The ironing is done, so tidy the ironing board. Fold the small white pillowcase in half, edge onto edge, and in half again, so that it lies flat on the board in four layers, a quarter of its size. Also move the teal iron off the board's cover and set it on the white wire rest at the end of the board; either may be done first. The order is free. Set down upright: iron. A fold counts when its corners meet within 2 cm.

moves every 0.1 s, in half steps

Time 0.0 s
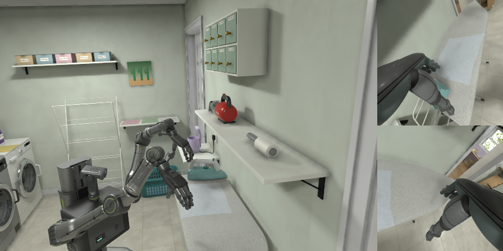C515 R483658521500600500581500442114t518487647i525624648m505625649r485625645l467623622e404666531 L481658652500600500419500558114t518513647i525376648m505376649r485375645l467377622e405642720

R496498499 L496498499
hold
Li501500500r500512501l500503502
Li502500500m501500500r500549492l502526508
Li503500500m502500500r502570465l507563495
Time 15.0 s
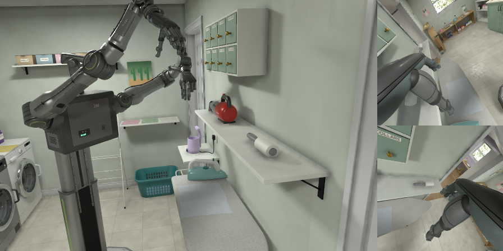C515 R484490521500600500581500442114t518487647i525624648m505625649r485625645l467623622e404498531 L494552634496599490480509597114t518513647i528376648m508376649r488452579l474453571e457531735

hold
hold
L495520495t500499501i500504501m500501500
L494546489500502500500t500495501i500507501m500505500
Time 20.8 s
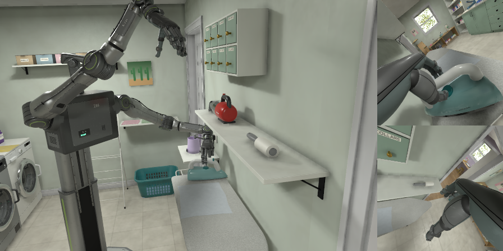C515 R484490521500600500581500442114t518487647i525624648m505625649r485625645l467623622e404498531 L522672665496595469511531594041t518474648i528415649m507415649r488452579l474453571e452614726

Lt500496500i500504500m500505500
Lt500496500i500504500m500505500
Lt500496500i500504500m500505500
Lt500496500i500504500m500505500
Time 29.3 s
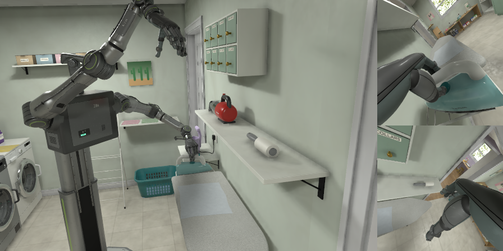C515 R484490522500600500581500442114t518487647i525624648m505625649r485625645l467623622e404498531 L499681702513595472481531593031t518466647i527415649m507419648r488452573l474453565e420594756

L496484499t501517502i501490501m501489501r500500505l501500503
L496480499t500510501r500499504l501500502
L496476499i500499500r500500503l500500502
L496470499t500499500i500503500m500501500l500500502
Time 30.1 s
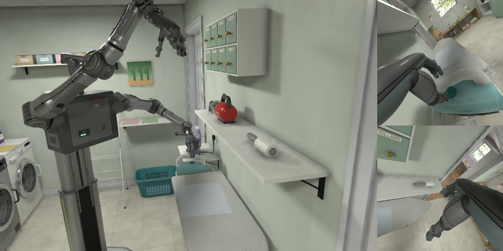C515 R484490521500600500581500442114t518487647i525624648m505625649r485625645l467623622e404498531 L499673702511595471482530594055t518480648i528408649m508408649r488452579l474453570e423585758

L510438502498508508500
L510442502498506508500
L508452502498504508500
L504464501
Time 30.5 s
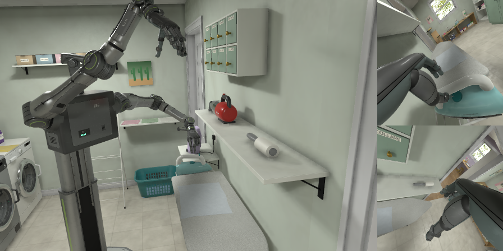C515 R484490521500600500581500442114t518487647i525624648m505625649r485625645l467623622e404498531 L501664702506595470484530594056t518481648i528408649m508407649r488452579l475453570e428577758

hold
L498488500
L496494499500502500500
hold
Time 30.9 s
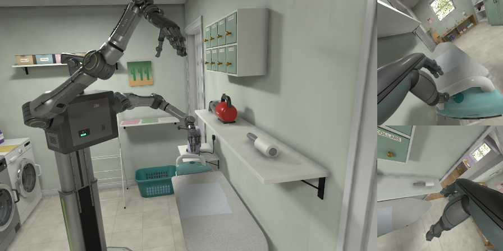C515 R484490521500600500581500442114t518487647i525624648m505625649r485625645l467623622e404498531 L502662702505595470484530594056t518481648i528408649m508407649r488452579l475453570e429575757

hold
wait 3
Lt500501500i500499500
Lt500506501i499492501m499510495
Lt500517501i496481501m498530478
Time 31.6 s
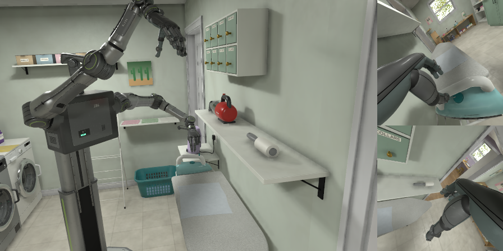C515 R484490521500600500581500442114t518487647i525624648m505625649r485625645l467623622e404498531 L502662702504595470485530594057t518482648i528405650m507410648r488452579l475453570e429576757

Lt500525500i494477500m499535460
Lt500525498i493480498m501528448
Li494486497m502512467
Li496493498
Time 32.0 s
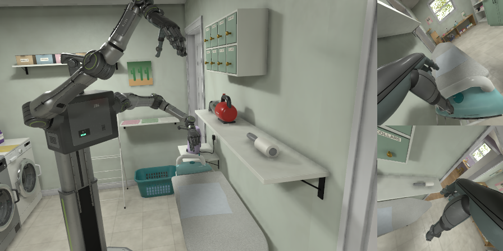C515 R484490521500600500581500442114t518487647i525624648m505625649r485625645l467623622e404498531 L502662702504595470485530594081t518512647i519377648m507448594r488452579l475453570e429576757

Lm500500494
hold
L493496493500498500500t500494501i500503501
L489496471504496501500t500490501i500506501
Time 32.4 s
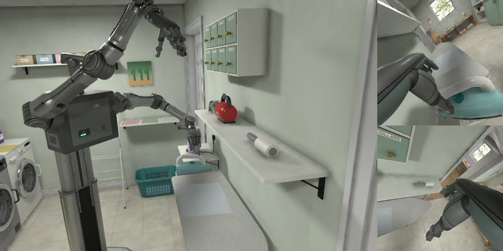C515 R484490521500600500581500442114t518487647i525624648m505625649r485625645l467623622e404498531 L502662702504595470485530594081t518511647i518377648m507448589r488452579l475453570e429576757

L480494445509492504500t500488500i500509501
L473494411517488505500t500489500i500509500
L466492391521484508500t500490500i500509500
L467492389519484508500t500490500i500510500
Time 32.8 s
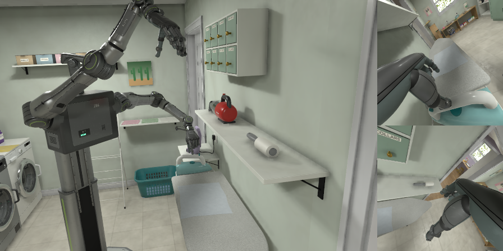C515 R484490521500600500581500442114t518487647i525624648m505625649r485625645l467623622e404498531 L498662689502598479477521595058t518495648i518390649m507448589r488452579l475453570e430572757

L469492398517486505500t500489500i500510500
L473494409515488505500t500489500i500511500
L476496416513488505500t500489500i500511500
L478500418513488505500t500490500i500511500
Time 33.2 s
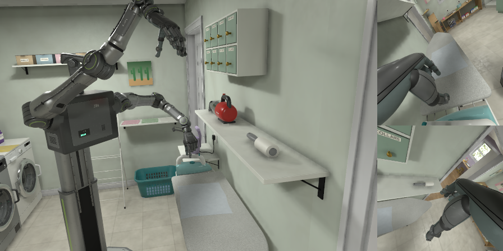C515 R484490521500600500581500442114t518487647i525624648m505625649r485625645l467623622e404498531 L494662675500599488471512595038t518481648i518404649m507448589r488452579l475453570e431574756

L479504420513488505500t500491500i500511500
L479506420513488505500t500491500i500511500
L480510416515486505500t500495499i500507499m500500499r500500499
L479518402517484505500t500502500i499500500r500501500
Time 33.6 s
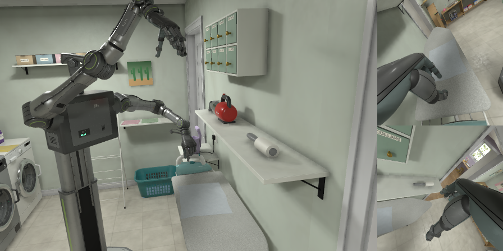C515 R484490521500600500581500442114t518487647i525624648m505625649r485625645l467623622e404498531 L491664663497600495465503594023t518472648i518416649m507448588r488452578l475453570e432586753

L479528390519484506500t500501500i499501500r500501500
L480536384519484506500t500498500i500503500r500499500
L482542384519484506500t502479495i503520495m500500498r500499497l500500498
L482544384519484506500t500499500i500501500m500500501r500499500l500501501
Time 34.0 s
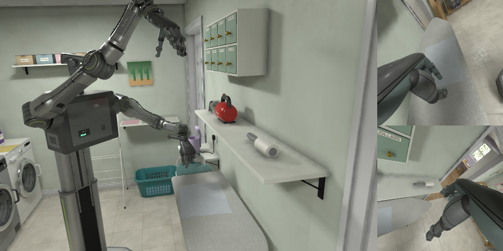C515 R484490521500600500581500442114t518487647i525624648m505625649r485625645l467623622e404498531 L488670646493600505457493590009t519463646i520426647m507448587r488452577l475453569e433616739

L482546386519484506500t500495499i500505499m500500501r500501500l500501500
L480548386519484506500t499509503i498491503r500500502l500500501
L480550386519486508500
L478552384521486508500t500505501i499495501
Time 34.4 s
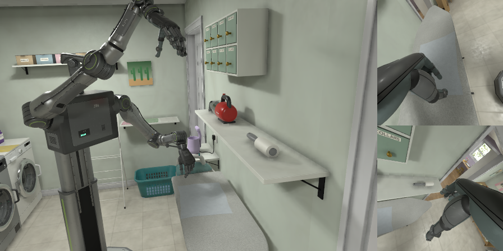C515 R484490521500600500581500442114t518487647i525624648m505625649r485625645l467623622e404498531 L486677631489599513451484586019t518470648i518419649m507448588r488452579l474453571e431642712

L478552384521486508500
L478550386521486508500
L479546398517488505500
L483534421513490505500
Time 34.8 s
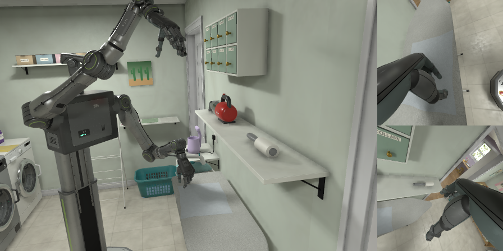C515 R484490521500600500581500442114t518487647i525624648m505625649r485625645l467623622e404498531 L483685614483596522446472579021t518471648i518417649m507448588r488452579l474453571e427657681

L488522449
hold
hold
hold
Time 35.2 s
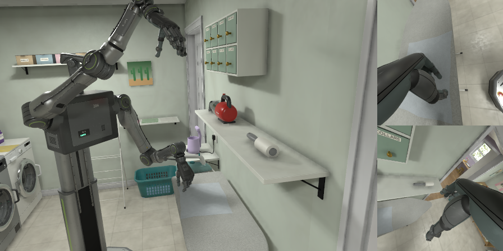C515 R484490521500600500581500442114t518487647i525624648m505625649r485625645l467623622e404498531 L482688608481595525444469577021t518471648i518417649m507448588r488452579l474453571e424660671

hold
hold
hold
hold
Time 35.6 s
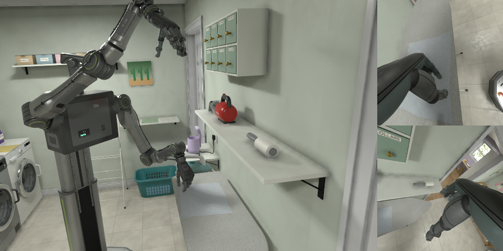C515 R484490521500600500581500442114t518487647i525624648m505625649r485625645l467623622e404498531 L482688608481595525444469577021t518471648i518417649m507448588r488452579l474453571e424660671

hold
L498500502
L500500502
hold
hold
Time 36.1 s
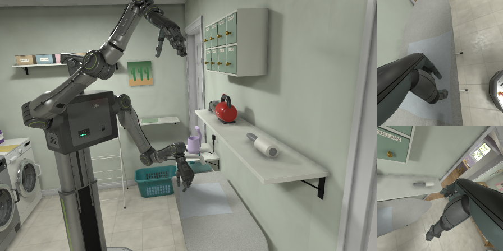C515 R484490521500600500581500442114t518487647i525624648m505625649r485625645l467623622e404498531 L482689608481595524444469577021t518471648i518417649m507448588r488452579l474453571e424660671

hold
L498510500
L498522502
L495536503
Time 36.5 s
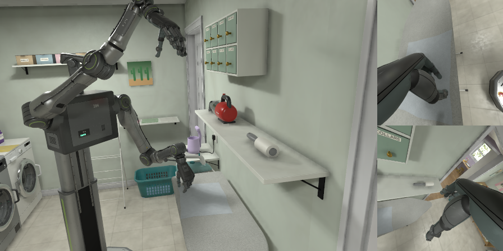C515 R484490521500600500581500442114t518487647i525624648m505625649r485625645l467623622e404498531 L482691608481595524444469577021t518471648i518417649m507448588r488452579l474453571e423660671

L495540503
L495540503
L496534501
L496522501
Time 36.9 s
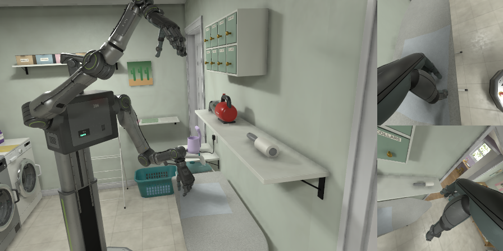C515 R484490521500600500581500442114t518487647i525624648m505625649r485625645l467623622e404498531 L482697609481595524444469577021t518471648i518418649m507448588r488452579l474453571e420661671

hold
L495506503502500500500
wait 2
Li500497501
hold
L495504503i500496501
L495502503
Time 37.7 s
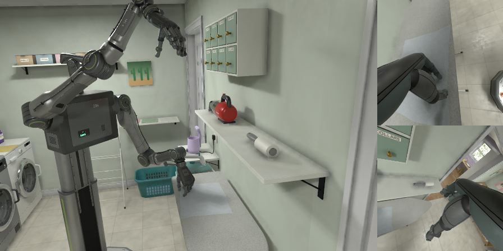C515 R483490521500600500581500442114t518487647i525624648m505625649r485625645l467623622e404498531 L482697608482595524444470577020t518471648i518419649m507448588r488452579l474453571e420661671

L491502502i500495501
L485500501
L474500499
L460502498
L450502496
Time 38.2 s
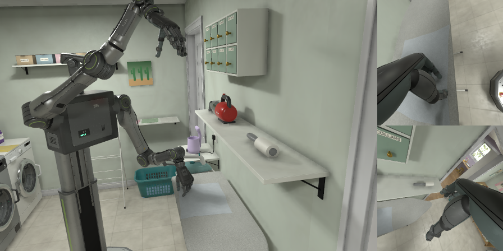C515 R484490522500600500581500442114t518487647i525624648m505625649r485625645l467623622e404498531 L481697608482595524444470577021t518471648i518417649m507448588r488452579l474453571e418662671

L446502495i500497501
L452502497
L462502498i500498501
L474502499
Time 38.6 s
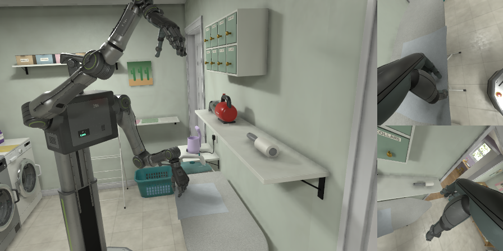C515 R483490521500600500581500442114t518487647i525624648m505625649r485625645l467623622e404498531 L473696608482595524444470577022t518471648i518415650m507448588r488452579l474453571e411664669

Li500500501
Li500501500
hold
hold
Li501501499
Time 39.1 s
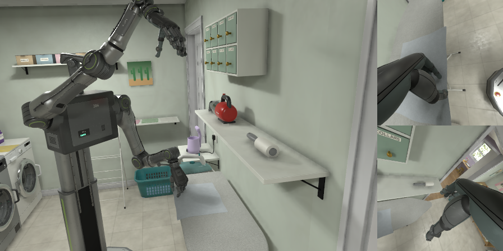C515 R484490521500600500581500442114t518487647i525624648m505625649r485625645l467623622e404498531 L472696607482595525444470577022t518472648i517416650m507448588r488452579l474453571e410664668

hold
L491502502i501501499
L490500500i500501500
L486500499
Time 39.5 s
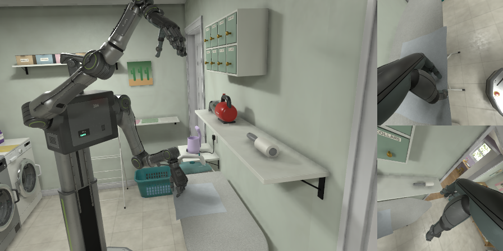C515 R484490521500600500581500442114t518487647i525624648m505625649r485625645l467623622e404498531 L472697608482595525444469577021t518472648i518417649m507448588r488452579l474453571e410664668

L486500499
L486500499
hold
hold
